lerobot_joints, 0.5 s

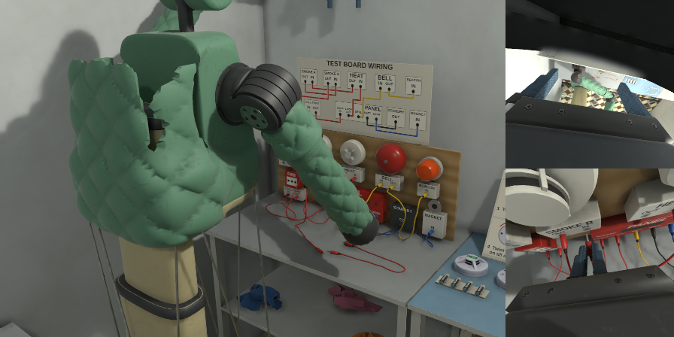R joints 33 11 -53 103 6 -93 54, 755 86 185, 54 0 -84, 0 -100 0, 11. L joints 125 18 -108 68 123 -97 47, 883 37 812, 0 0 -100, 0 -100 0, 110. Torso joints 922. Camera -861 -1030 921, 70 63 -34, 65 -76 -6
{"right_j1.pos": 32.7, "right_j2.pos": 11.3, "right_j3.pos": -53.4, "right_j4.pos": 102.7, "right_j5.pos": 6.3, "right_j6.pos": -92.9, "right_j7.pos": 54.3, "right_grip.pos": 10, "left_j1.pos": 125.5, "left_j2.pos": 17.7, "left_j3.pos": -108.4, "left_j4.pos": 68.0, "left_j5.pos": 123.0, "left_j6.pos": -96.9, "left_j7.pos": 46.8, "left_grip.pos": 100, "t1.pos": 921.7}

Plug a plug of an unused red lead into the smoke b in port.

{"right_j1.pos": 33.7, "right_j2.pos": 10.7, "right_j3.pos": -52.2, "right_j4.pos": 100.3, "right_j5.pos": 8.2, "right_j6.pos": -92.6, "right_j7.pos": 53.1, "right_grip.pos": 0, "left_j1.pos": 125.5, "left_j2.pos": 17.8, "left_j3.pos": -108.4, "left_j4.pos": 68.0, "left_j5.pos": 123.0, "left_j6.pos": -96.9, "left_j7.pos": 46.8, "left_grip.pos": 100, "t1.pos": 921.7}
